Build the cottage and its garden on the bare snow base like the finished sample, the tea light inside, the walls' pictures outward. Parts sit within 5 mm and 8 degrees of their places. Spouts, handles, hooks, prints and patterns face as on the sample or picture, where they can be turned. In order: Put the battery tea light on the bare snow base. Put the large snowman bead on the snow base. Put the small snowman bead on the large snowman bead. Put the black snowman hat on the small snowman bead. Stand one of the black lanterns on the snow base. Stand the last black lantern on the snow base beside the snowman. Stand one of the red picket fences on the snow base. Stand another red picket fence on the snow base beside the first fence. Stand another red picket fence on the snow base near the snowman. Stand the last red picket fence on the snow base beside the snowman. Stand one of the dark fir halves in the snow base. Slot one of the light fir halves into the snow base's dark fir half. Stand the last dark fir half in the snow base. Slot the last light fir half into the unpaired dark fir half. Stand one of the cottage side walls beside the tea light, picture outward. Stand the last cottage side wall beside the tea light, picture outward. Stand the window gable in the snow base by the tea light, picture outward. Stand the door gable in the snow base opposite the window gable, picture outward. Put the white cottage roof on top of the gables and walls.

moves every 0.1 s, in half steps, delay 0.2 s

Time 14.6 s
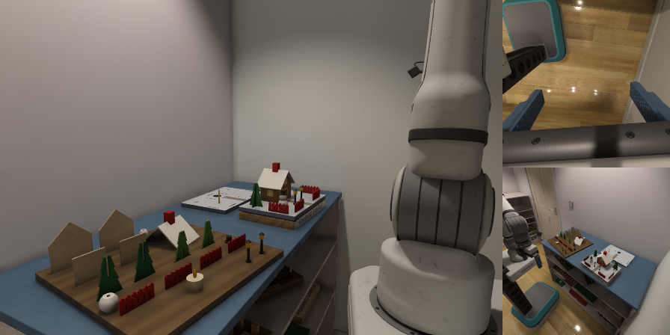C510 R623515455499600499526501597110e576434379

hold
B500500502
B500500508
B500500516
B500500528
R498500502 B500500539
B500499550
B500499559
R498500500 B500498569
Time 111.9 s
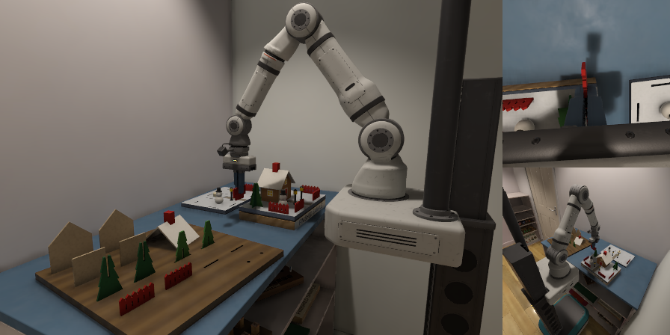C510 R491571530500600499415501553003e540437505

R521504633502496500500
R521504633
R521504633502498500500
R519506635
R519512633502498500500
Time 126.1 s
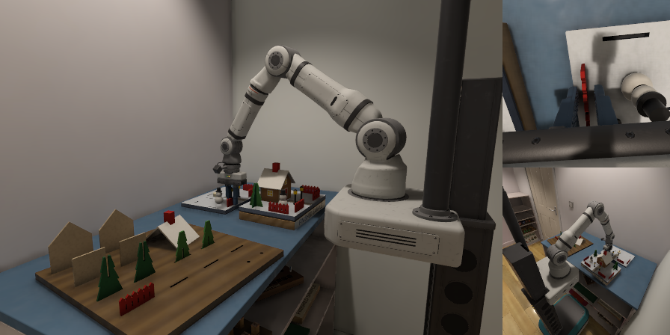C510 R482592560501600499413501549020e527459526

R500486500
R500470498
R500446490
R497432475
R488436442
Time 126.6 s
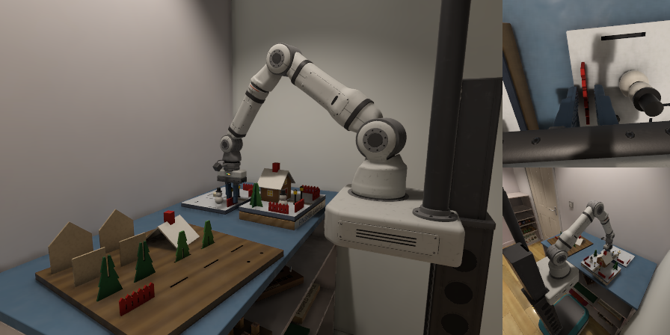C510 R482588560501600499413501549020e529456524

R481452408
R475472386500502500500
R473484376
R473492374498502500500
R473494374498502500500
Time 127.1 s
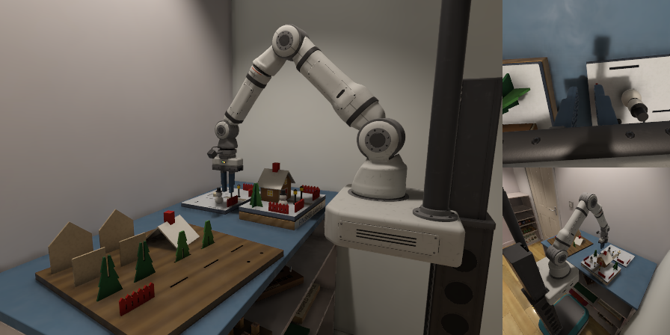C510 R477575539501600500413501550020e530446508

R473494374500502500500
R476494372500502500500
R473492374
R473492374498502500500
R473494374498504500500
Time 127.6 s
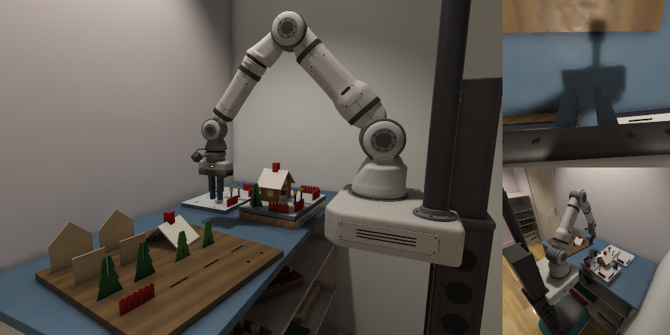C510 R470573506501600500414501552020e527443490

R473494374
R473494374
R473492374498502502500
R473492374
R475494374500502500500
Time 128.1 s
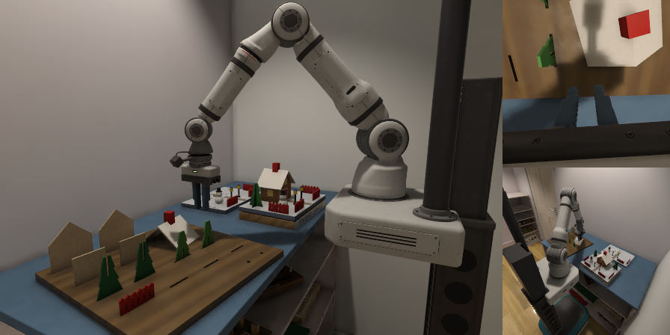C510 R462572473501600500415501553020e525444473

R475494374500502500500
R473492374
R475492374498502500500
R473494374498504500500
R473496374
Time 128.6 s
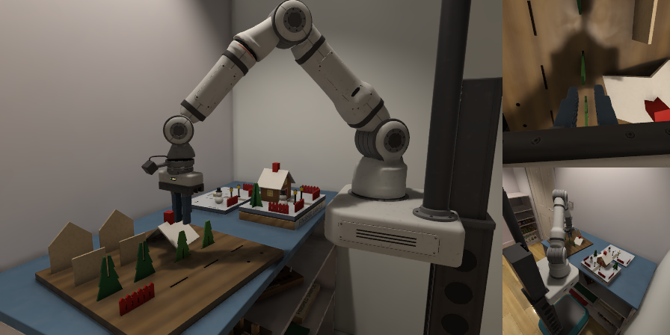C510 R455570440501600500416500555020e522450457

R473500376
R475510376500502500500
R476522381
R480542402
R484554429498502502500
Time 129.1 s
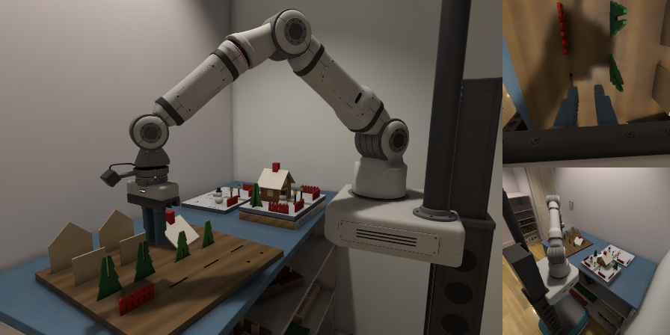C510 R448571407502600501418501557020e517463439

R491550463
R497536485
R500518498
hold
hold
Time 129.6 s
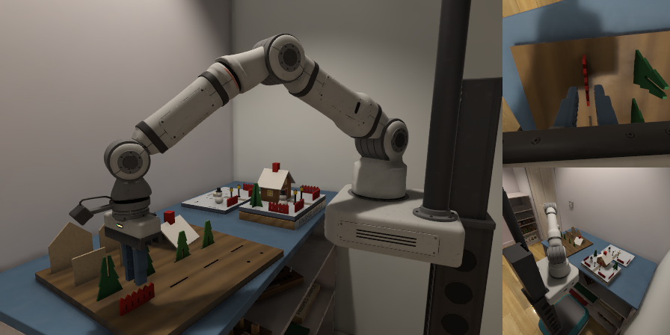C510 R445582394501600500418501558020e513474433

hold
hold
R500510500
R500522500
R500536500
R500542500
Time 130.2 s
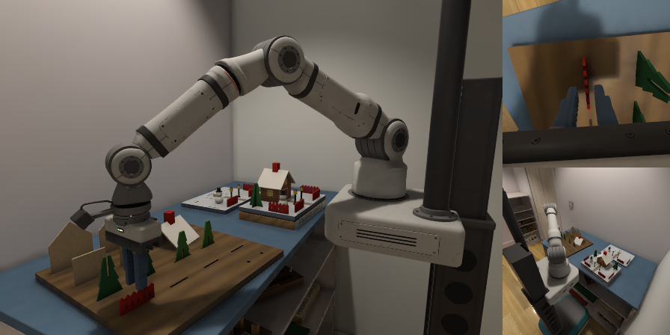C510 R445584394501600500418501558020e513475433

R500532500
R500516500
R500506500
hold
hold
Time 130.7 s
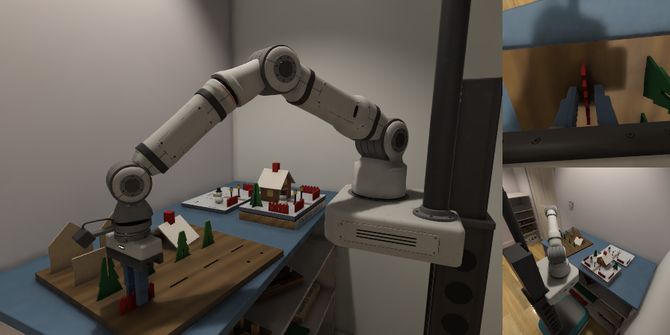C510 R445591394501600500418501558020e511479432

R500498500500500500480
hold
hold
hold
hold
hold
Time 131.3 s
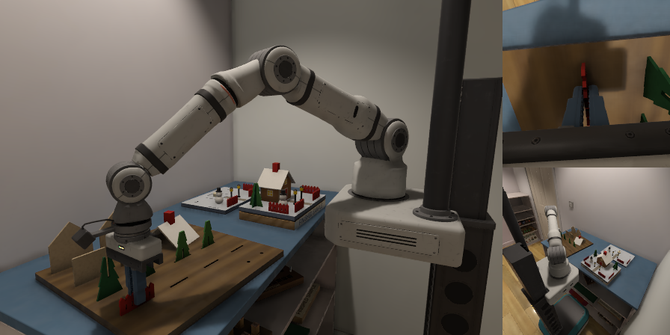C510 R445591394501600500418501558004e511479432

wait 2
R502482502
R502460502
R500432508500502500500
R502416519500506500500
R506406550500512500500
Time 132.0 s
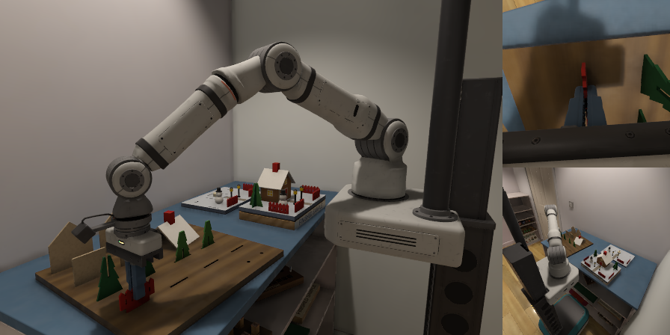C510 R445585394501600500418501558003e513474433

R509410582500520500500
R512426609500528500500
R513448623502534498500
R513468632502536498500
R513480634500536498500
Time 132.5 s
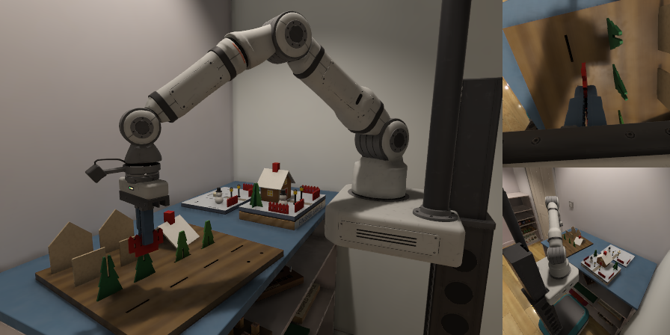C510 R447564413500600499430501571003e520454447

R514490636500536500500
R514496636502536500500
R514500636502536500500
R512504635500536500500
R512506635500534500500
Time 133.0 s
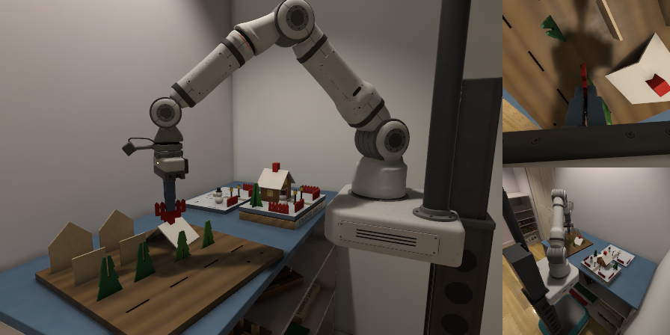C510 R451560449500600500457500590003e525445465

R514506636502534498500
R514504636502536500500
R514506636502536500500
R514506636500536500500
R514506636500536500500
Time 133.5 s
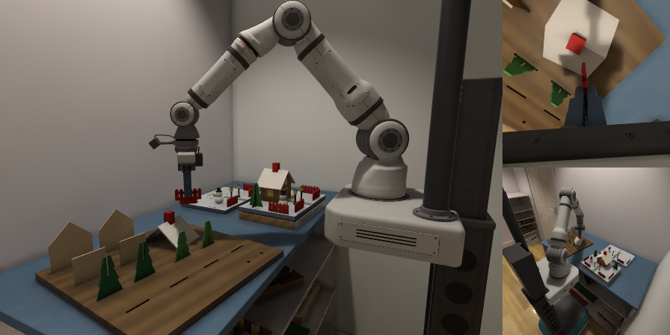C510 R455561484500600499488501599003e527442482

R514508638502536500500
R514510636502536498500
R513514634500536498500
R513522634500534500500
R514536630502534500500
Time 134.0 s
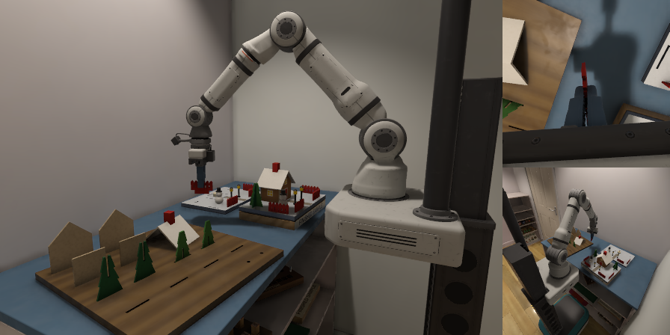C510 R459564520501600499521501598003e527446500

R513552621502532500500
R509568594502526500500
R506578567502518500500
R503566533
R502544511500502500500
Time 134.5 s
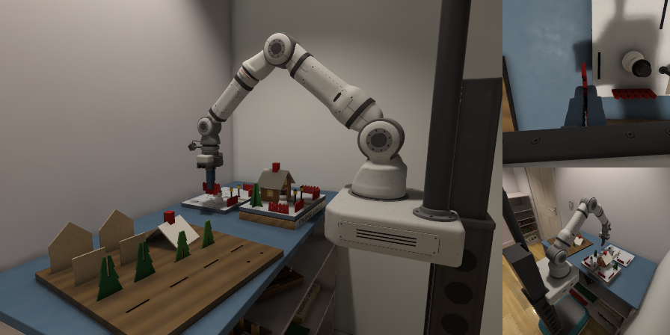C510 R463577550501600499547500588003e523458517

R500520500
hold
hold
hold
hold
